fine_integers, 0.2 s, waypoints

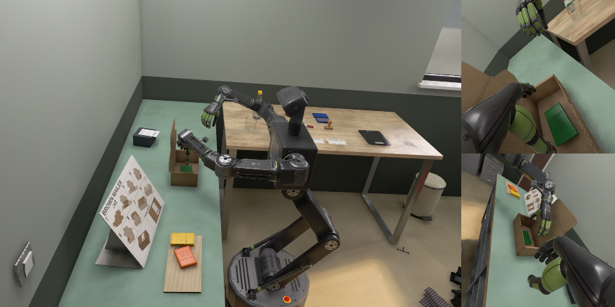R 404 -409 200, 11 14 -98, 56 81 18, 36, tips 15 21 124, 21 72 125, 4 72 125, -13 73 121, -28 75 110. L 536 -174 120, 1 -10 -99, -7 99 -10, 96, tips 15 19 119, 21 -113 120, 4 -114 121, -13 -114 118, -28 -111 98. Base. Camera 498 1510 1130, -10 -86 -50, -99 7 9
40410,-40853,19973,9211,29277,2544,3641,1529,2106,12407,2109,7245,12516,428,7250,12529,-1268,7279,12119,-2760,7519,10954,53575,-17370,11989,-1106,31299,-1598,9600,1501,1912,11940,2120,-11272,12027,369,-11381,12103,-1283,-11352,11779,-2770,-11082,9773,0,0,0

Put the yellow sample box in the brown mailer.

40411,-40856,19950,9212,29280,2560,3581,1557,2130,12396,2107,7249,12514,430,7248,12531,-1264,7212,12113,-2755,7534,10954,53547,-17291,12052,-1108,31295,-1598,9600,1483,1828,11931,2122,-11289,12019,377,-11413,12099,-1277,-11364,11773,-2777,-11087,9791,2,-3,1
